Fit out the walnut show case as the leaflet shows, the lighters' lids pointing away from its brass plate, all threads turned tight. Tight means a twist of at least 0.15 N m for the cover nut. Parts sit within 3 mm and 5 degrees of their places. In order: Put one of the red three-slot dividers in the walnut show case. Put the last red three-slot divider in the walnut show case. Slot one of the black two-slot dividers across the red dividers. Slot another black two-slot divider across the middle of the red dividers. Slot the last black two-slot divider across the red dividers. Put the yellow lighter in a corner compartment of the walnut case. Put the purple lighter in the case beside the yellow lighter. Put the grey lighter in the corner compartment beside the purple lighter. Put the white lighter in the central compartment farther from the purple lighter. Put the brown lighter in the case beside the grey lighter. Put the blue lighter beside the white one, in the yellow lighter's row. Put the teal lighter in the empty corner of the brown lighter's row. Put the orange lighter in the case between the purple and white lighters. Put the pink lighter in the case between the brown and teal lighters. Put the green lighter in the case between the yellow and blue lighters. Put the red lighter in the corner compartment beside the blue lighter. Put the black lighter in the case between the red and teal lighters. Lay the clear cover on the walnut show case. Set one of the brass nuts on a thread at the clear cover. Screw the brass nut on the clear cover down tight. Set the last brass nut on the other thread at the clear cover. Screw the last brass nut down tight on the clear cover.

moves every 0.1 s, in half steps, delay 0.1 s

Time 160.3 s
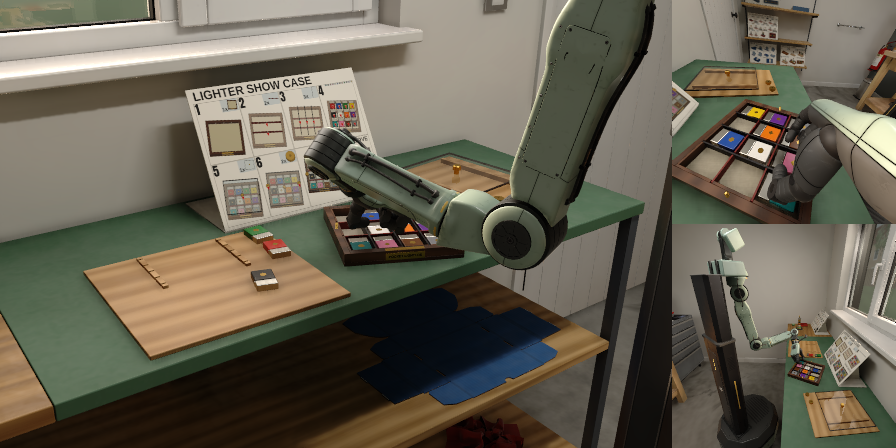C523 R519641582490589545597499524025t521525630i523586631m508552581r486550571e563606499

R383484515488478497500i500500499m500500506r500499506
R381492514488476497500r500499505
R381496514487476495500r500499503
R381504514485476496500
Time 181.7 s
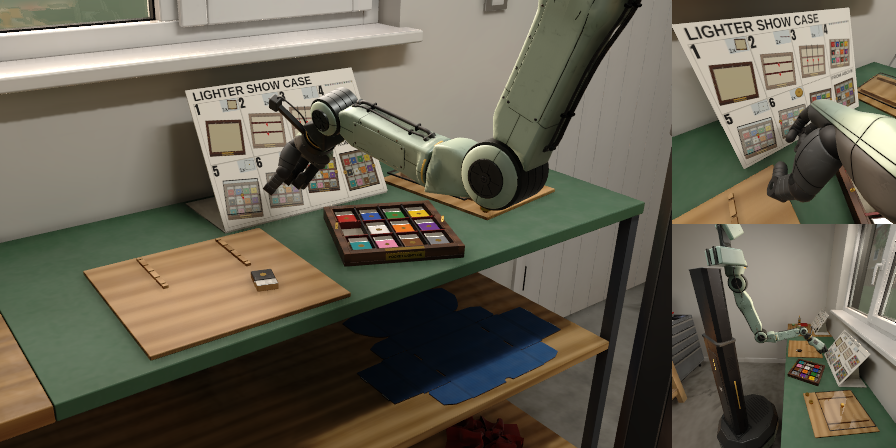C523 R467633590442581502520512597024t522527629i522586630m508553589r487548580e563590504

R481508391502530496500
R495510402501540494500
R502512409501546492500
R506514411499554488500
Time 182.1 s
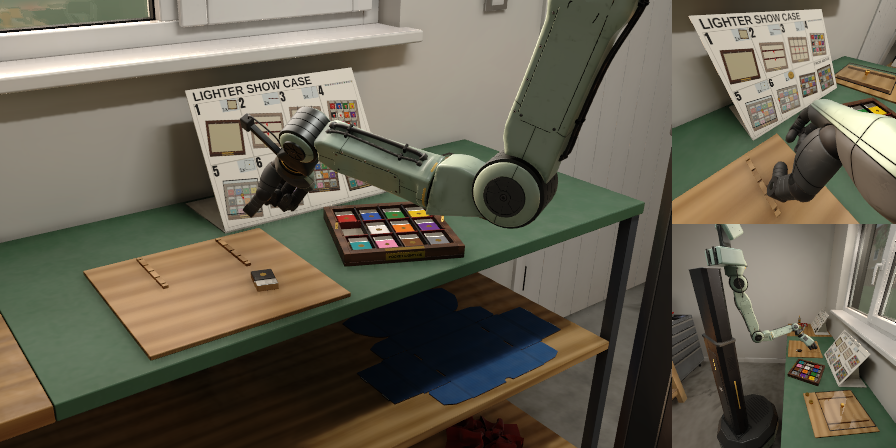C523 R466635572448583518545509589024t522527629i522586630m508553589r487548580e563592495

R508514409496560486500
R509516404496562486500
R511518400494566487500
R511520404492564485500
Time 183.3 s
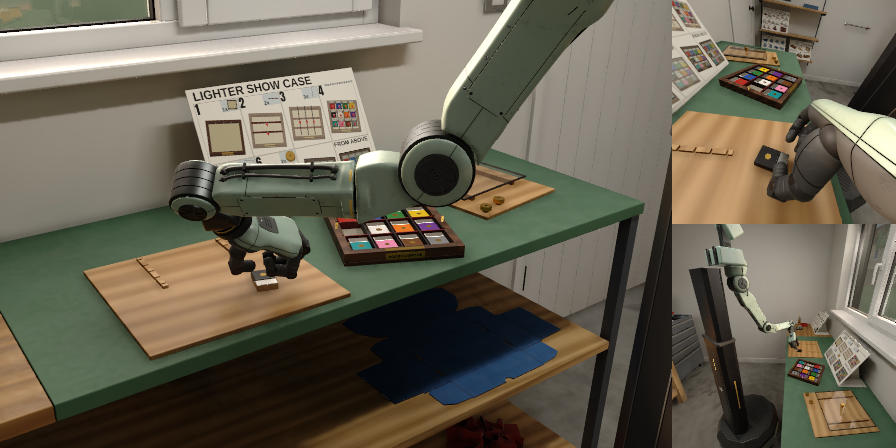C523 R472646538487591540595500530024t522527629i522586630m508553589r487548580e535582491

R498530500500498498500
R500528500
R498518498500500500500
R500512498
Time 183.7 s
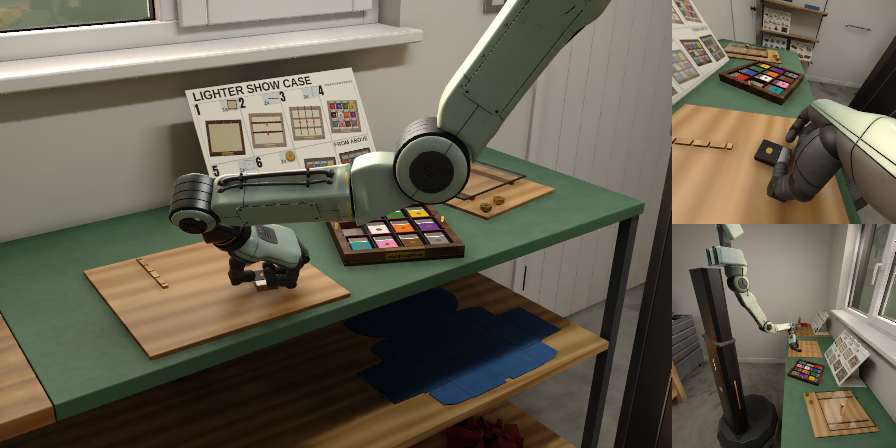C523 R472652538488591540595500530024t522527629i522586630m508553589r487548580e533581492

R500508500
hold
hold
Rt500502500i500499500
Rt500505500i501495500
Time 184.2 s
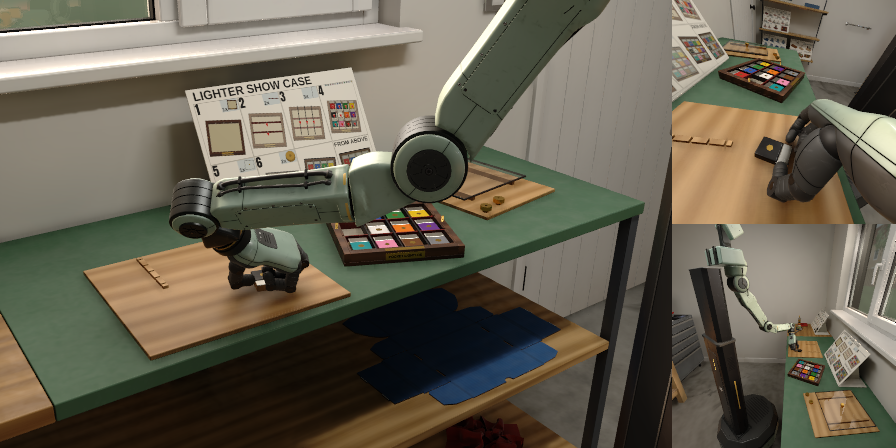C523 R472653538488591540595500530024t522527629i522586630m508553589r487548580e533580492

hold
Ri501495500
Rt500499500i499500500
R500502500t501504498i501493498m500500498r500500498
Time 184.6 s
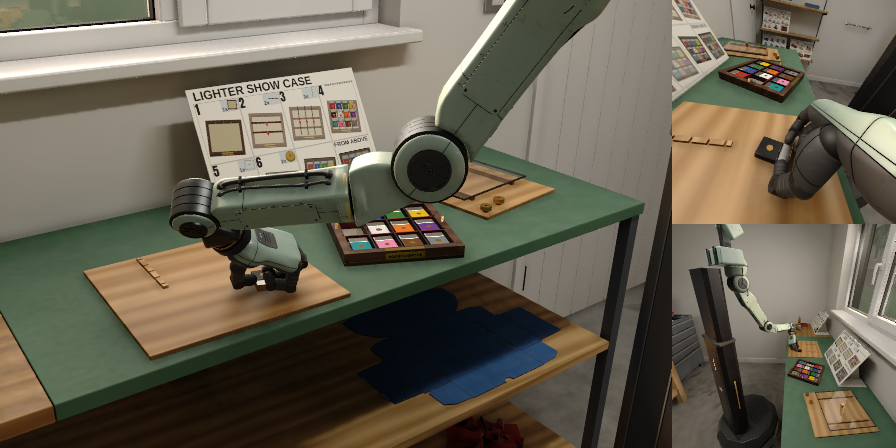C523 R472653538488591540595500530018t522530629i523582631m508553589r487548580e533581492

Rt501512495i502487494m500500496r500500496
Rt502518493i504482491
Rm500500496r500500496
R500500500t501520492i503480491m500500496r500500497
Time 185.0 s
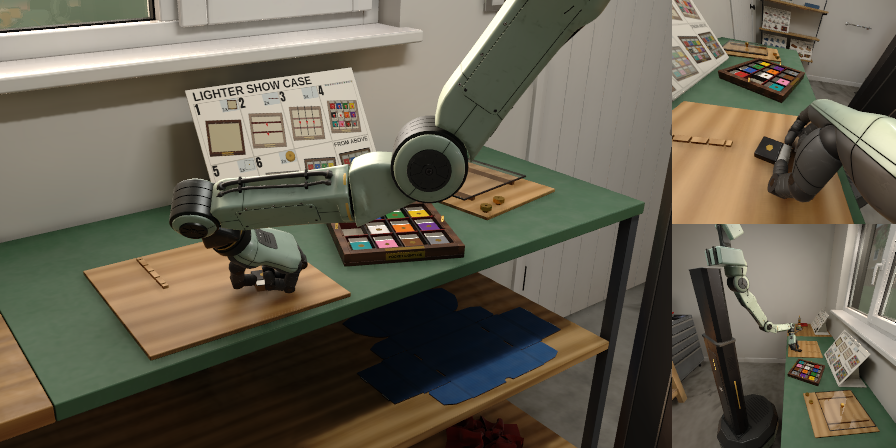C523 R472653538488591540595500530018t523530629i524581630m508553585r487548576e533580492

Rm500500496r500500497
Rm500500496r500501497
Rm500500496r500501497
R500496500
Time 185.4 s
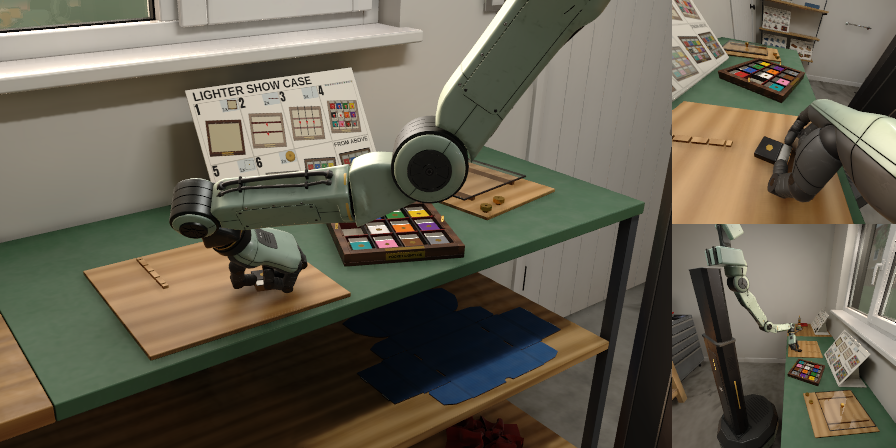C523 R472653538487591540595500530018t523530629i523581631m508553581r487549572e533581492

R502470502500498500500m500500497r500501497
R503444506500494500500
R510440515498480500500m500501498r500501498
R519450524498466498500m500501498r500501498
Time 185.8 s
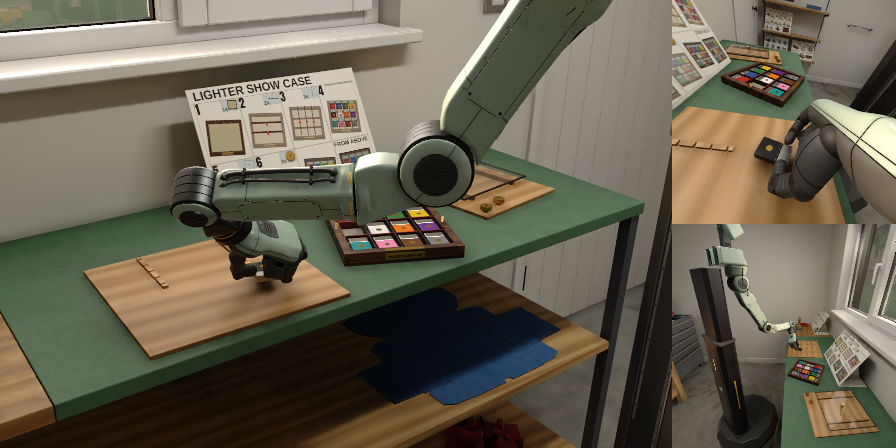C523 R472645539486591539594500534018t523530629i523581631m508553577r487550569e539584491

R524458531498458498500
R527470539498446498500
R530482547498436496500
R534488550500434496500
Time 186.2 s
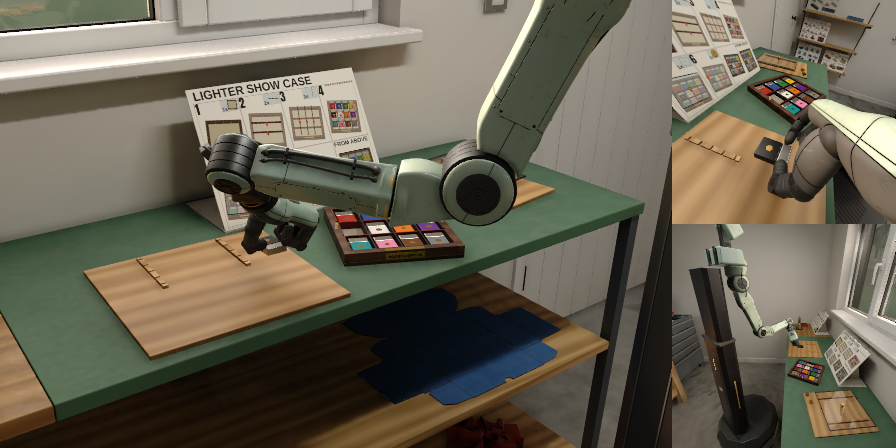C523 R477638546475593528575501566018t523530629i523581631m508554576r486551567e558591491

R532490549500434496500
R530494547500436496500
R527496543500440498500
R527496541502444498500
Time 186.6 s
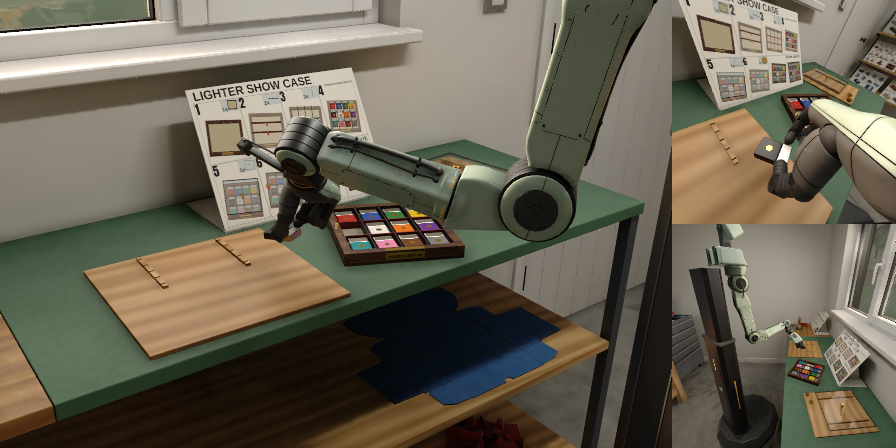C523 R483636556468594511536501593018t523530629i523581631m508554576r486551567e576594489

R525494539504448498500
R522496536502450498500
R520498534502452498500
R520498534502456498500
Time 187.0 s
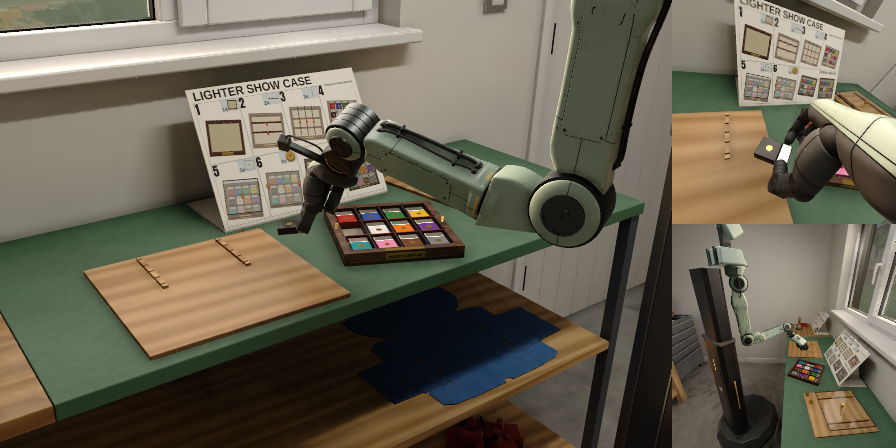C523 R489635564469595497492500600018t523530629i523581631m508554576r486551567e583595486

R518498534502456498500
R518498534502456498500
R518500532502456496500
R518500532504456496500
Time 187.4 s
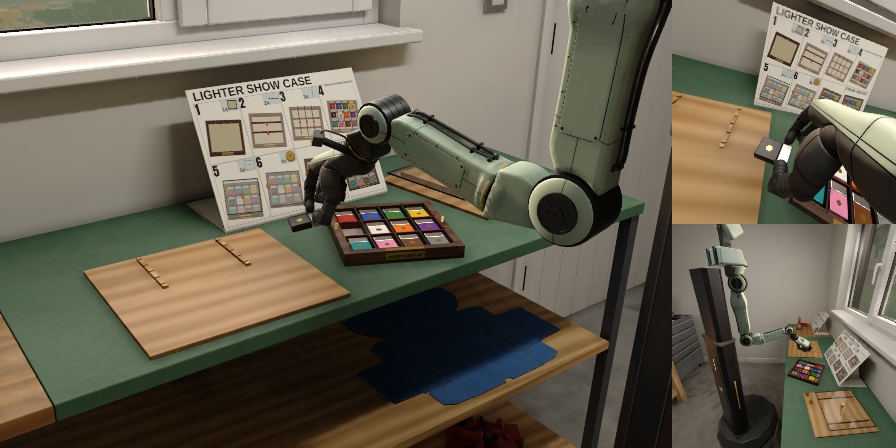C523 R493635570473596489463500593018t523530629i523581631m508554576r486551567e581595489

R518500532504456498500
R520500532504454498500
R520500534504452498500
R520502536502450498500
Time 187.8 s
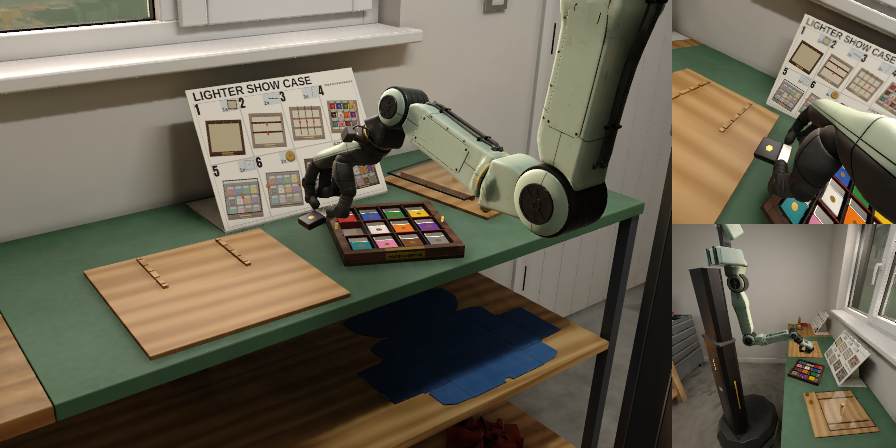C523 R497635577480597483434499575018t523530629i523581631m508554576r486551567e577594497

R523502540504446498500
R525504541506442495500
R525506541506438495500
R525506543504434498500
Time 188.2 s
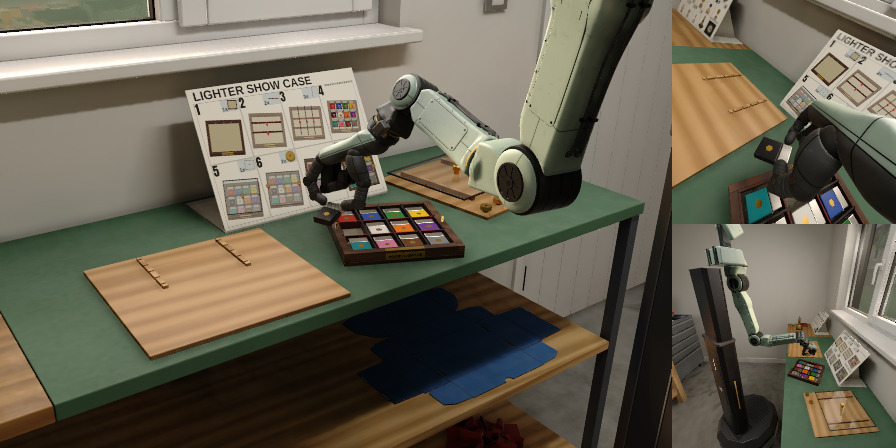C523 R502637585491598480409499541018t523530629i523581631m508554576r486551567e572590513

R527508545504432498500
R527512543506434499500
R522518536506446499500
R512524521502468500500
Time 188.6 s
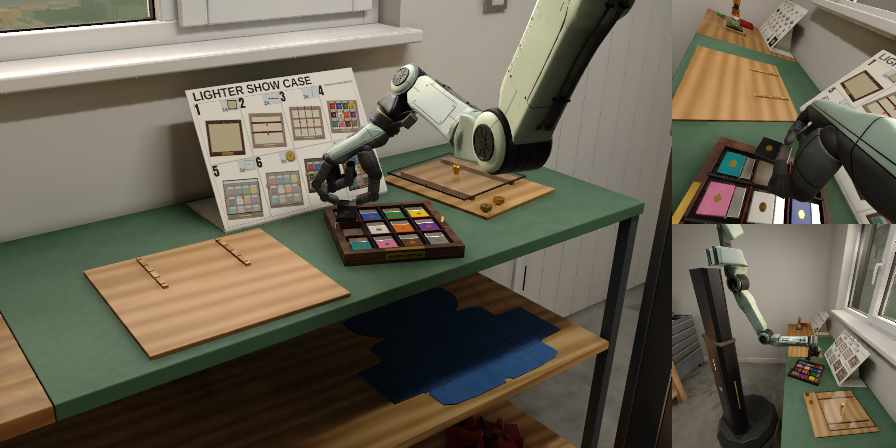C523 R509639595501598482400499492018t523530629i523581631m508554576r486551567e567581533

R505524507502488500500
R502514502502496498500
hold
hold
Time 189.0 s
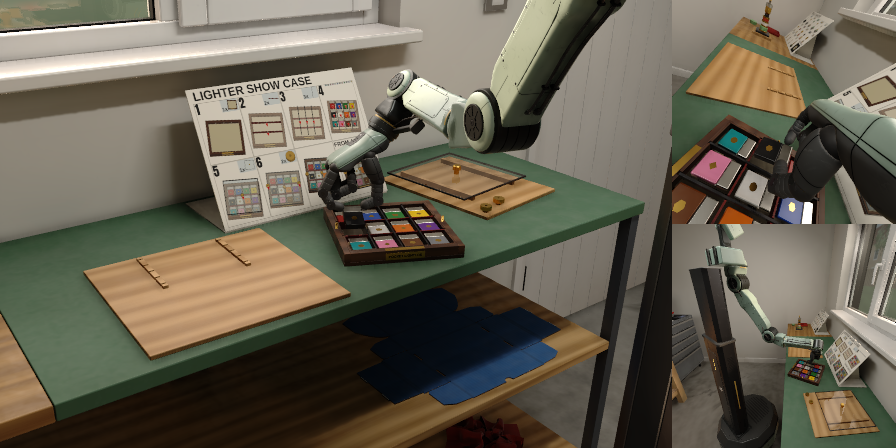C523 R510643597503598483402500481018t523530629i523581631m508554576r486551567e566579537

hold
R498516500
R498530502
R498530502498500500500
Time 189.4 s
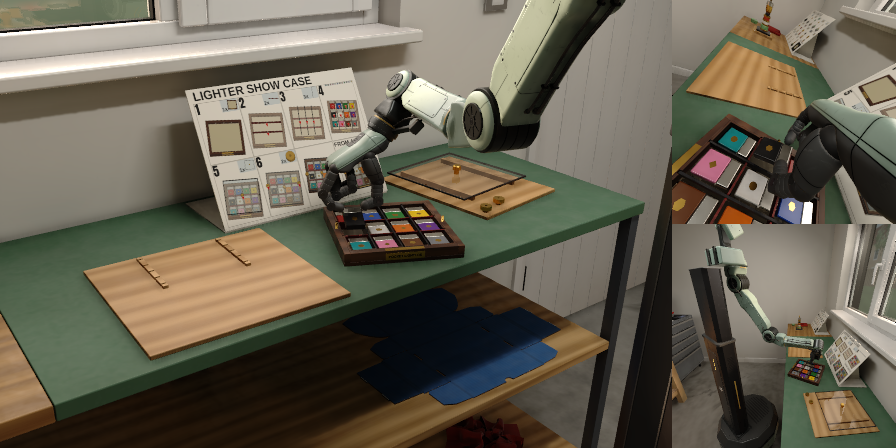C523 R510646597503598483402500481018t523530629i523581631m508554576r486551567e566578537

R500520502
R500514502
R500510500t500516494i503485494
Rt500506498i501495498
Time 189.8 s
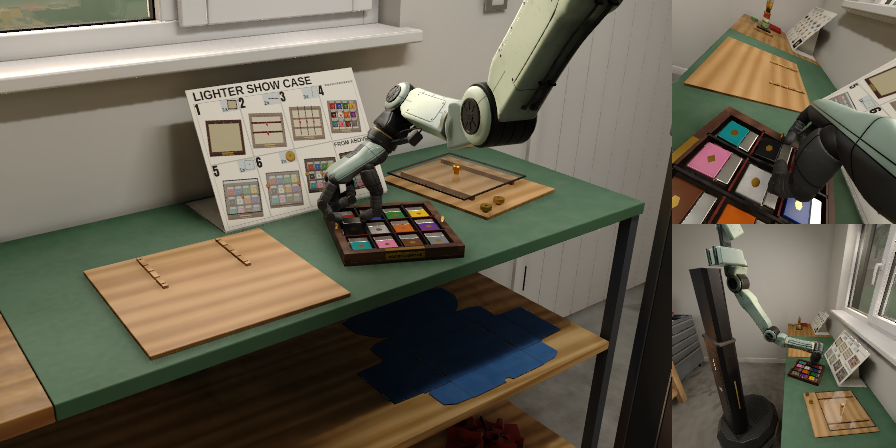C523 R510650597503598482402500481018t523530629i523581631m508554576r486551567e565577539

R500502498t500499500i500501500
hold
Rt500498500
Rt500498500i499503500m500499502r500499502
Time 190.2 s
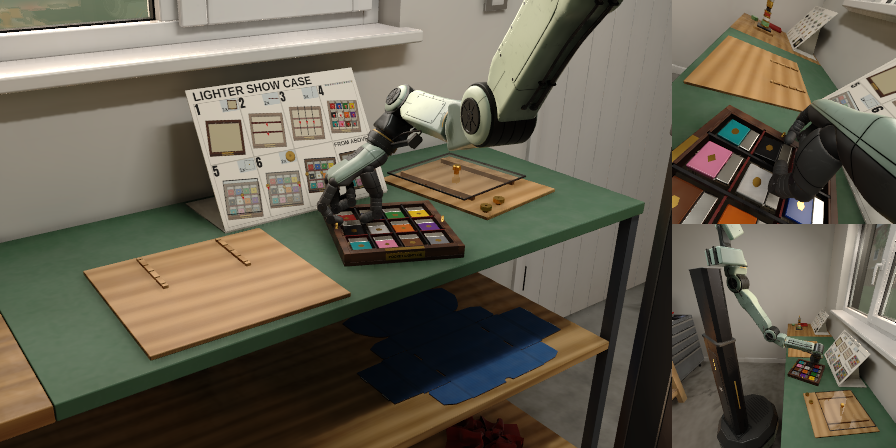C523 R510651597503598482402500481019t523529629i523582631m508554576r486551567e565577539

R500500500t500497500i499504500m500499507r500499506
Rt500499500m500498509r500499506
R500498500m500499509r500499507
R500492500t500500499m500500507r500499506
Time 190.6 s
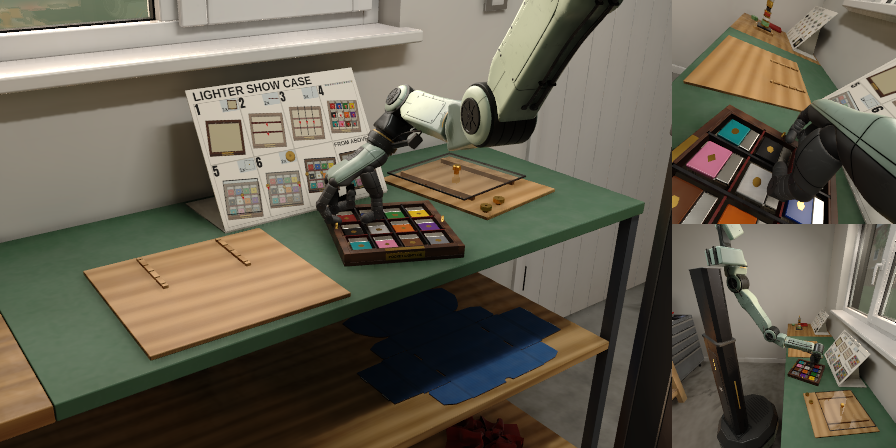C523 R510651597503598482402500481023t523527629i522585631m508552583r487550573e565577539

R500484500r500499506
R500474500m500501503
R500464504
R497448523
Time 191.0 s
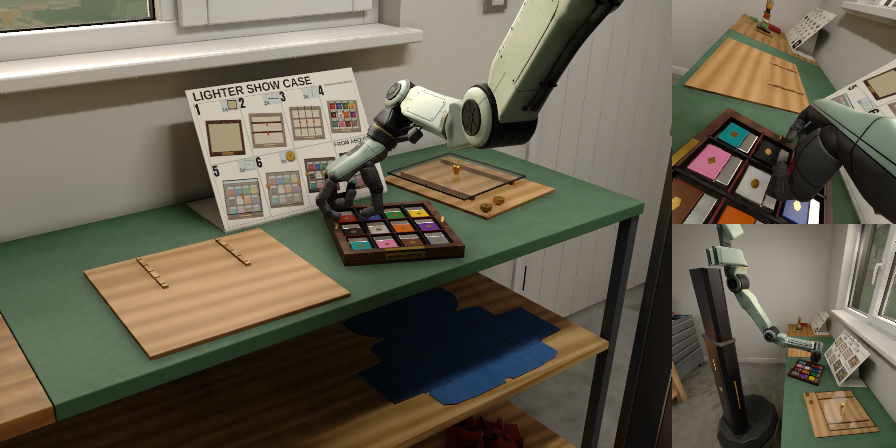C523 R510645597503598482402500482023t522527628i522586631m508553589r487549579e566578538

R493438541
R491448545
R494468537
R496484521
